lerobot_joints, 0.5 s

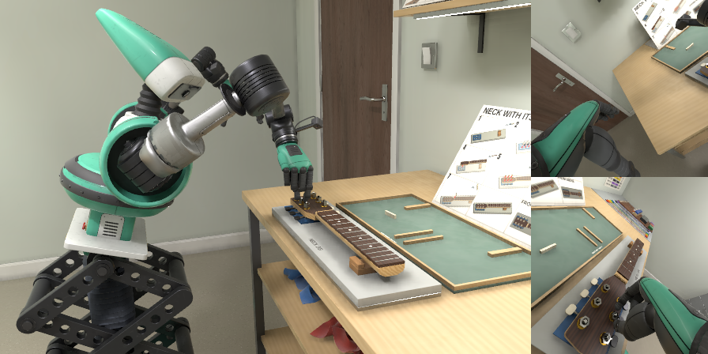R joints 145 25 -119 111 105 -104 159, 472 -135 72, 1 0 -100, 7 -100 0, 6, tips 6 32 124, 17 60 124, 6 45 62, -10 43 55, -22 42 50. L joints 111 75 -45 136 92 -104 58, 403 230 224, 0 0 -100, -100 0 0, 96, tips 15 12 123, 21 -106 124, 4 -106 125, -13 -107 122, -28 -104 102. Torso joints 115. Base. Camera 87 -1277 432, 24 94 -25, 97 -26 -5
{"right_j1.pos": 144.9, "right_j2.pos": 24.9, "right_j3.pos": -119.1, "right_j4.pos": 110.8, "right_j5.pos": 104.8, "right_j6.pos": -104.0, "right_j7.pos": 159.2, "right_grip.pos": 6, "right_thumb_x.pos": 6.5, "right_thumb_y.pos": 31.5, "right_thumb_z.pos": 124.1, "right_index_x.pos": 16.7, "right_index_y.pos": 59.5, "right_index_z.pos": 124.3, "right_middle_x.pos": 6.5, "right_middle_y.pos": 45.1, "right_middle_z.pos": 62.2, "right_ring_x.pos": -10.5, "right_ring_y.pos": 43.3, "right_ring_z.pos": 55.4, "right_little_x.pos": -22.2, "right_little_y.pos": 42.0, "right_little_z.pos": 50.5, "left_j1.pos": 110.7, "left_j2.pos": 75.3, "left_j3.pos": -45.3, "left_j4.pos": 136.1, "left_j5.pos": 92.3, "left_j6.pos": -103.9, "left_j7.pos": 57.8, "left_grip.pos": 100, "left_thumb_x.pos": 15.1, "left_thumb_y.pos": 12.0, "left_thumb_z.pos": 123.1, "left_index_x.pos": 21.1, "left_index_y.pos": -105.7, "left_index_z.pos": 124.2, "left_middle_x.pos": 4.0, "left_middle_y.pos": -106.2, "left_middle_z.pos": 125.3, "left_ring_x.pos": -12.5, "left_ring_y.pos": -106.9, "left_ring_z.pos": 121.5, "left_little_x.pos": -28.1, "left_little_y.pos": -104.4, "left_little_z.pos": 102.2, "t1.pos": 114.7, "forward.pos": 0.0, "left.pos": 0.0, "turn_left.pos": 0.0}

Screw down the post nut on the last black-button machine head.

{"right_j1.pos": 148.6, "right_j2.pos": 29.6, "right_j3.pos": -118.3, "right_j4.pos": 118.4, "right_j5.pos": 97.2, "right_j6.pos": -100.4, "right_j7.pos": 144.2, "right_grip.pos": 13, "right_thumb_x.pos": 14.5, "right_thumb_y.pos": 27.3, "right_thumb_z.pos": 124.4, "right_index_x.pos": 15.8, "right_index_y.pos": 65.1, "right_index_z.pos": 125.3, "right_middle_x.pos": 6.5, "right_middle_y.pos": 43.6, "right_middle_z.pos": 71.7, "right_ring_x.pos": -9.4, "right_ring_y.pos": 39.4, "right_ring_z.pos": 63.9, "right_little_x.pos": -21.2, "right_little_y.pos": 39.8, "right_little_z.pos": 57.1, "left_j1.pos": 110.7, "left_j2.pos": 75.3, "left_j3.pos": -45.3, "left_j4.pos": 136.1, "left_j5.pos": 92.3, "left_j6.pos": -103.9, "left_j7.pos": 57.8, "left_grip.pos": 100, "left_thumb_x.pos": 15.1, "left_thumb_y.pos": 12.0, "left_thumb_z.pos": 123.1, "left_index_x.pos": 21.1, "left_index_y.pos": -105.7, "left_index_z.pos": 124.2, "left_middle_x.pos": 4.0, "left_middle_y.pos": -106.2, "left_middle_z.pos": 125.3, "left_ring_x.pos": -12.5, "left_ring_y.pos": -106.9, "left_ring_z.pos": 121.5, "left_little_x.pos": -28.1, "left_little_y.pos": -104.4, "left_little_z.pos": 102.2, "t1.pos": 114.8, "forward.pos": -0.1, "left.pos": 0.0, "turn_left.pos": 0.0}
